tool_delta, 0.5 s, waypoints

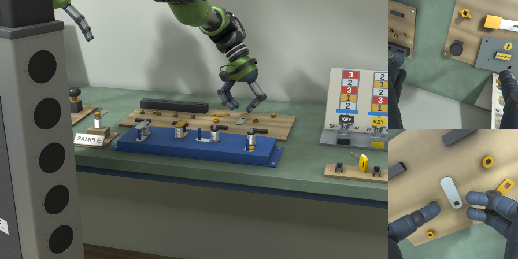R 121 520 1515, 0 100 0, -79 0 61, 31, tips 0 -25 130, 12 23 131, -12 24 131. L -368 337 1614, 14 99 -2, -98 15 10, 126, tips 0 75 145, 12 -74 147, -12 -74 147. Base. Camera 552, -1 35 94, 100 1 0

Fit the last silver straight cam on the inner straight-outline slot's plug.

R501499532t500500500i500500500m500500500 L500500500 B500500500
